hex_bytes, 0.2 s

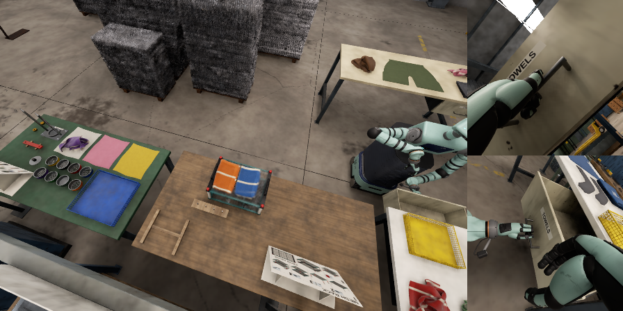R 1404 1295 688, 5 99 13, 45 10 -89, 30, tips 13 18 104, 17 61 105, 3 61 105. L 1553 1511 512, -28 43 -86, 13 90 41, 0, tips 46 -84 65, 20 -56 73, 4 -50 68. Base. Camera 2125, 2 85 53, 100 -2 0

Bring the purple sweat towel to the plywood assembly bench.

8008008008008008009FD800800800800800800800800800800800800800800800FFF8008008008008008008008008007518007FF
